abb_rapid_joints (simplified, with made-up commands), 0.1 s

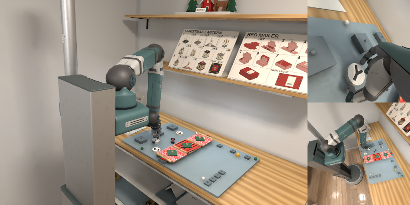R joints -22 71 112 -40 -4, 488 188 900, 2 -4 -100, 90 43 0, 39, tips 15 10 114, 15 84 115, 6 43 74. Torso joints 905. Base. Camera -484 -718 1582, 68 66 -30, 71 -70 5
MoveAbsJ [-22.1,70.8,111.8,-39.7,-4.1], v10, fine, tool0;
g_MoveTo 38.5;
Set_thumb [15.3,10.0,114.1];
Set_index [15.4,83.6,114.9];
Set_middle [6.2,43.4,74.1];
Set_torso [904.8];
Set_base [0.0,0.0,0.0];

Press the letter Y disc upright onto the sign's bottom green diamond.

MoveAbsJ [-22.1,70.9,111.8,-39.9,-4.1], v10, fine, tool0;
g_MoveTo 29.5;
Set_thumb [15.8,18.0,107.6];
Set_index [15.9,74.6,107.4];
Set_middle [6.2,43.5,74.2];
